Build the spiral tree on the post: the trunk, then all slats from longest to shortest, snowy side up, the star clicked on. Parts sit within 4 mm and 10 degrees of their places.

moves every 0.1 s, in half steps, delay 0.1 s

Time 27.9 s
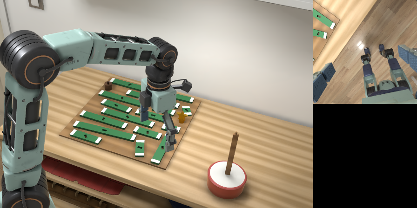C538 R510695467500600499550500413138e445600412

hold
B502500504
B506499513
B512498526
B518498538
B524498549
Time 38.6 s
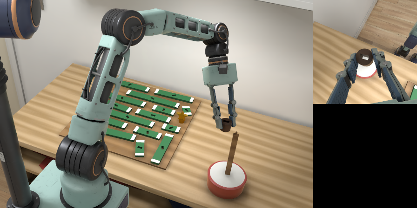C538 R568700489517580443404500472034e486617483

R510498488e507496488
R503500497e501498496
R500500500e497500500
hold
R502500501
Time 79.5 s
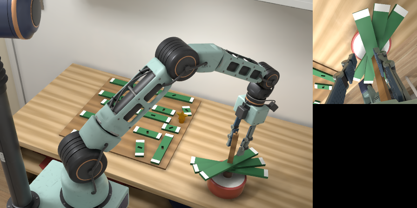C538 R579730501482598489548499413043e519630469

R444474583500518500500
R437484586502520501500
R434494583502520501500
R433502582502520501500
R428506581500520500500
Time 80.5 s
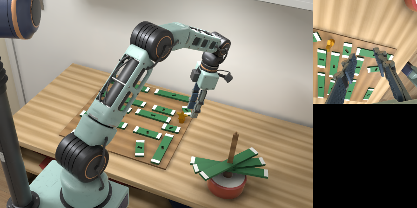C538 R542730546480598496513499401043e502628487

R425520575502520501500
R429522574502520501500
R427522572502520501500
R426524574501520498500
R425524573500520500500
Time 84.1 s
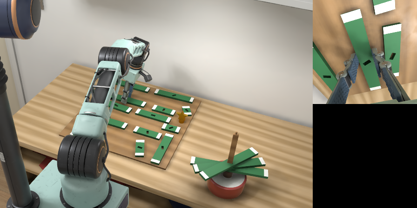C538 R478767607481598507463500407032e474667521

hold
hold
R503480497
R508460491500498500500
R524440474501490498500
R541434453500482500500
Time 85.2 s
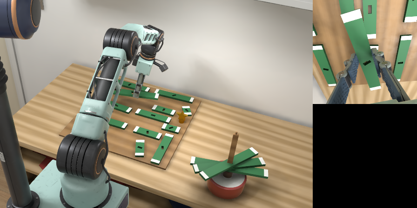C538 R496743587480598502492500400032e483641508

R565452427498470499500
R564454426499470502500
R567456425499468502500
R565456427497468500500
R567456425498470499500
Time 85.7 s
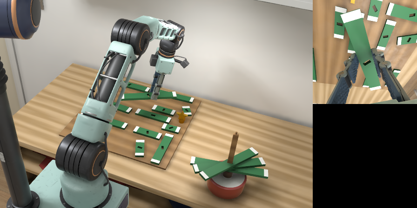C538 R514730566480598495521500402032e491630496

R567460425498470499500
R567460425498470499500
R567460425497470500500
R567462425497470500500
R568464424500470500500
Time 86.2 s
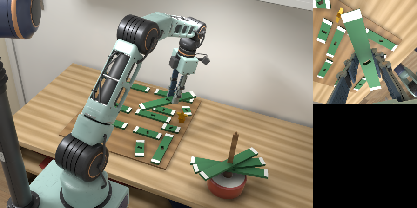C538 R533719546482598489548499412032e496623485

R565464424500470500500
R568462424498470499500
R567464425498470499500
R568466424498468499500
R568466424497470500500
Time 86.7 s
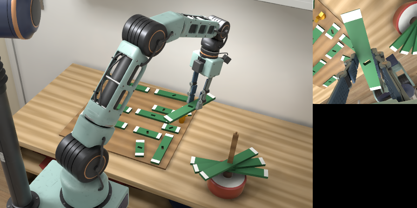C538 R549710527486598485569499428032e500618475

R570468425499472502500
R568472424500476500500
R560476430500486500500
R551480441498494499500
R539488459
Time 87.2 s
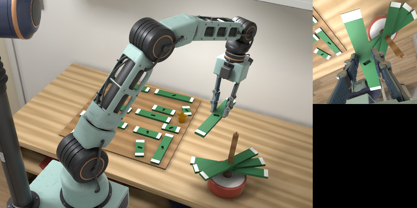C538 R567702506488598482582500443032e505618467

R526494472
R511498486
R503500497
hold
hold
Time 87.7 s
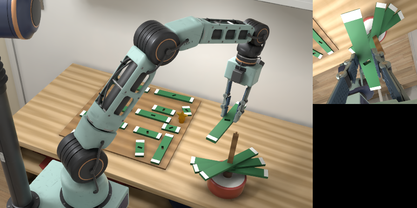C538 R572700501489598482582499443032e507618466

R509500489e509502489
R519500477e514502486
R528502466
R530506467
R523510475
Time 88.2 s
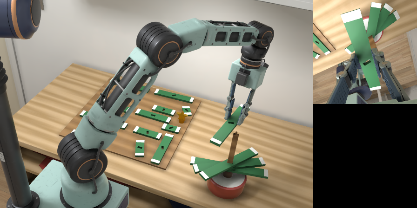C538 R577701495488598482582499443032e510619464

R514510483
R505512491
R501514498
R500514500
R500512500
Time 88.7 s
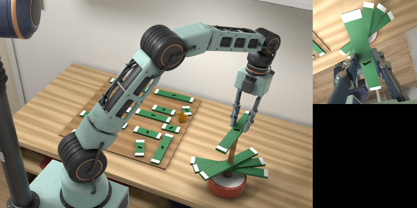C538 R579705493489598482582499443032e511620463

R500512500
R500512500
hold
R500502500
hold
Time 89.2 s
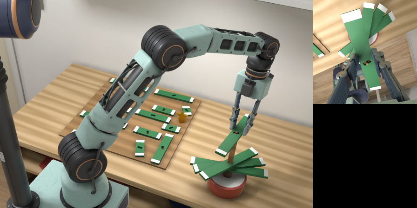C538 R579707493489598482582499443032e511620463

hold
R500518500
R500538500
R500560500
R500574500
R500582500
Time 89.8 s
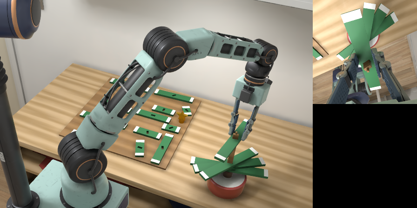C538 R579719493488598481582499443032e514623465

R500582500
R500572500
R500558500
R500542500
R500526500
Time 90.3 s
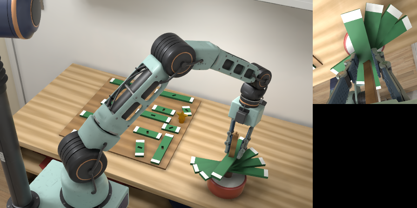C538 R579737493488598482582499443032e518628468

R500512500
hold
hold
R500500500500500500510
hold
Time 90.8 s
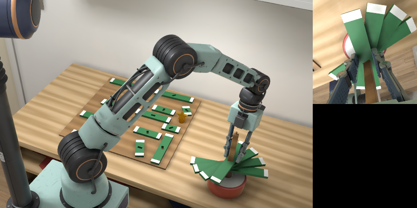C538 R579739493488598481582499443033e519629468

hold
hold
R502492504
R504476511500502500500
R497460526500506500500
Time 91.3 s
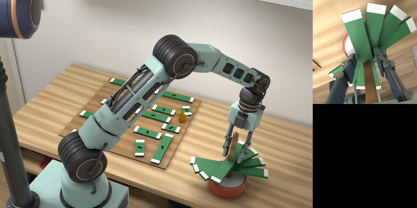C538 R579737494488598482582499443043e519628468

R483448540500512500500
R462450552500518500500
R443462559500524500500
R428474562500528500500
R418486562500528500500
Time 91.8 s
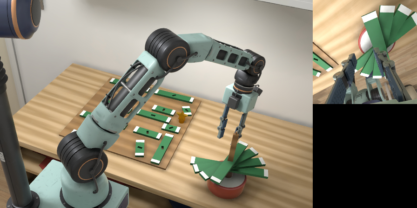C538 R570726506486598484572499431043e511623472

R413494561502528501500
R414500556502528501500
R414506556500528500500
R414510554499528502500
R413512552500528503500
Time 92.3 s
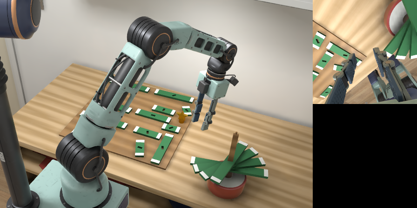C538 R544726524483598488548498413043e500619476

R413514552502530501500
R412518550502528501500
R412520550502528501500
R412520550500528500500
R412522547500528500500
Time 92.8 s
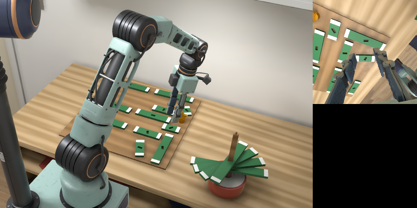C538 R520731538480598494523499403043e490616480

R412524547502528501500
R412526547502528501500
R412528547500528500500
R411530545500528500500
R412530544502528501500
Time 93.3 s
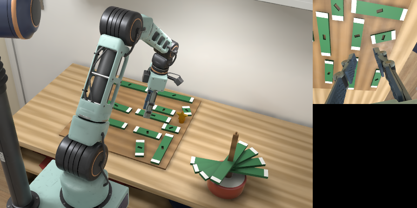C538 R498737550480598499499499400043e481617486

R415530544502530501500
R415532544502528501500
R412536544502528501500
R416538542501526498500
R419540542501522498500
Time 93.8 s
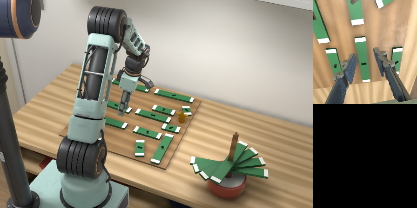C538 R471748563481598505470499405043e470621494

R424540539502516501500
R435540532502508501500
R454536521
R470530514
R486520507
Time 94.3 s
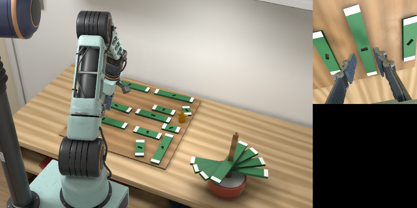C538 R456758571481598507463500407043e462628502

hold
hold
hold
hold
R500510500
R501522498
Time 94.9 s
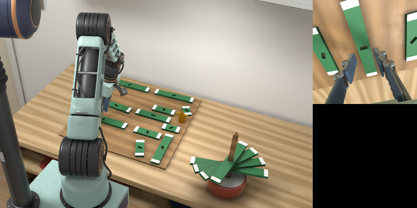C538 R455760571481598508463500407043e463629503

R501528498
R500526500
R500520500
R500516500
hold
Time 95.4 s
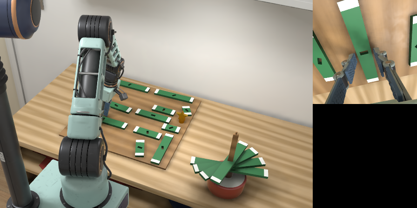C538 R455766571481598507463500407043e463633506

R502502501
R502500501500500500480
R500500500
hold
hold
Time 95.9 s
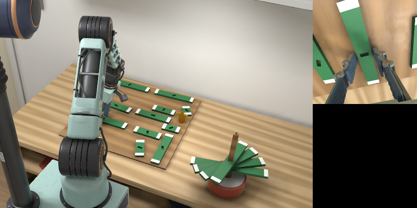C538 R455767571481598507463500407033e463633506

hold
hold
hold
hold
R504480498500502500500e509488489
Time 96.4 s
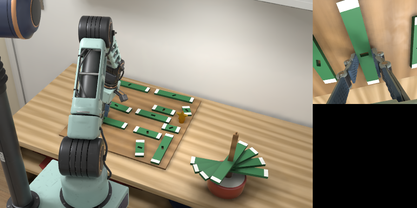C538 R455767571481598507463500407032e463633506

R509460492500504500500e508474478
R526442478500510500500
R545436464500518500500
R559434453499524502500
R569438448499530502500
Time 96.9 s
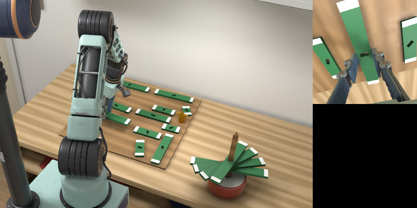C538 R465752564482598510451500413032e466621495

R570444446497532500500
R571448445498530499500
R571452442498530499500
R574452442497532500500
R576454443497532500500
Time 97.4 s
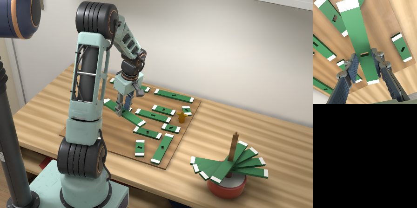C538 R484737548486598515427500431032e469609477

R576456443498530499500
R575458440498530499500
R575458440500532500500
R576460443500532500500
R577460442497530500500
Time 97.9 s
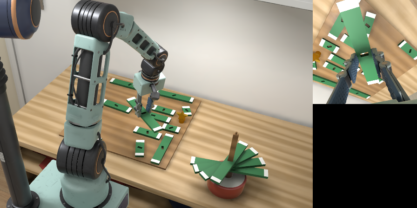C538 R503726534490598519411500454032e470603462

R578462440497530500500
R578462440498532499500
R577462439498532499500
R578462440498530499500
R577464442500530500500
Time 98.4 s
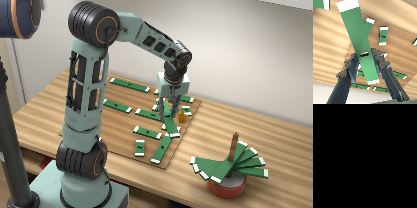C538 R527714515497598520401500485032e471601452

R578466440500532500500
R579466438498532499500
R578466440498530499500
R579468438498528499500
R578472440500524500500
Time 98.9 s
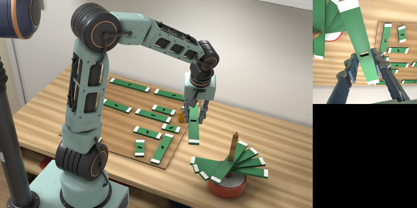C538 R549704498503598520401500514032e474600449

R570478446500514500500
R561482454498506499500
R544488466
R529494477
R513500490
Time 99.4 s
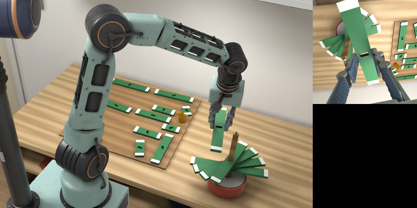C538 R563700486504598520402500521032e479602452

R504500498
hold
hold
R516500503
R532500505
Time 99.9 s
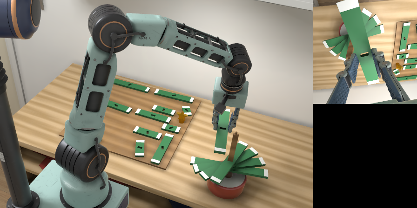C538 R564700486504598519402500520032e481603453

R545504509
R549506510
R540508507
R525510505
R510510503
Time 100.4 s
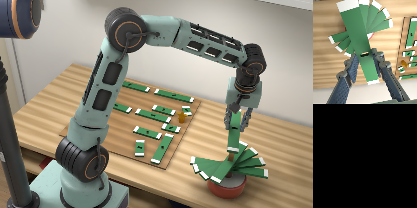C538 R575702488504598519402500520032e490607460

R504512501
R501512498
R498512499
R498514499
R500514500
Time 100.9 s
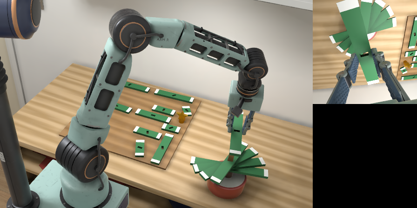C538 R576705488504598519402500520032e491608461

hold
hold
hold
R500516500
R500536500
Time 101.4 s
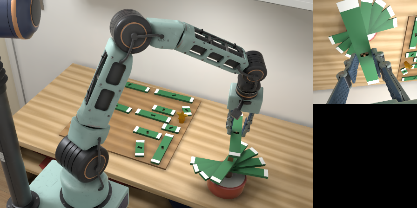C538 R576708488504598519402500520032e491608462

R500558500
R500570500
R500578500
R500576500
R498568499
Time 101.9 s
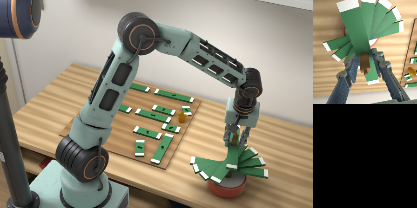C538 R576727489504598520402500520032e498613466

R498554499
R500536500
R500524500
hold
R500502500
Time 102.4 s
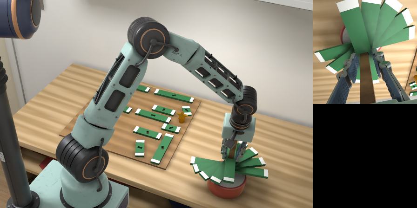C538 R576736489504598520402500520032e502616468

hold
hold
R500500500500500500510
hold
hold
hold
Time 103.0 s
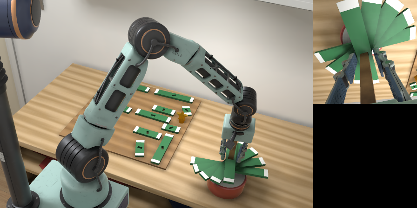C538 R576736489504598520402500520043e502616468

R501496508
R505486525
R507478542
R505474553
R494476567502496501515
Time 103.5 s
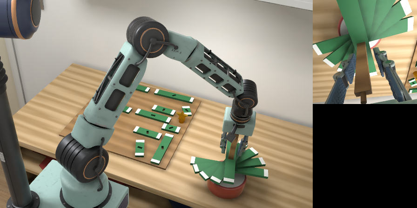C538 R577732497504598520402500520043e500616471

R478484580506490502500
R462492593510486503500
R454498594512482502500
R448502594514480501500
R445504592514480501500
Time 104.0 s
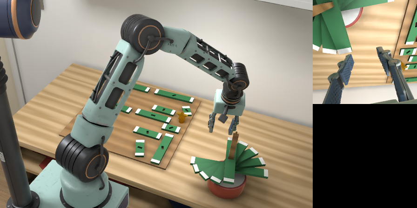C538 R567730521499596528400497506058e497617475

R443508591513480503500
R443510591513480503500
R442510592513480503500
R440512588513480503500
R439514587513480503500
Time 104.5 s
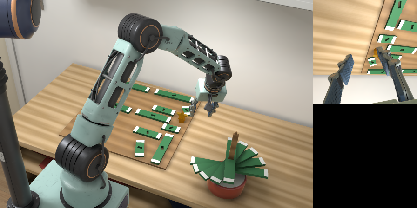C538 R549733549489592539401494484058e496619480

R440514588513480503500
R441514587513480503500
R440514585513482503500
R437516586513482503500
R437516586513480503500
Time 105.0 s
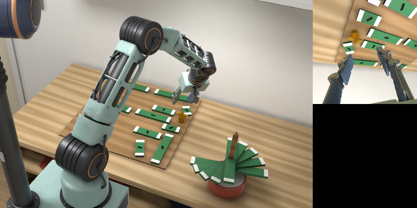C538 R532738573478586546406494466058e497625488

R438518584513480503500
R438518584513480503500
R438518584515480504500
R437520583516480503500
R437522583514482501500
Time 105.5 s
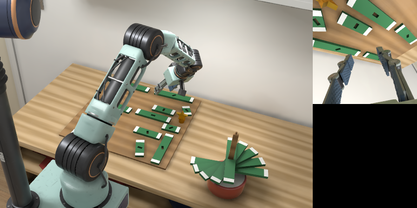C538 R516743594467580550414497449058e499637498

R437522583513482503500
R437524583513480503500
R440526582513480503500
R438528581513482503500
R438530581512486502500
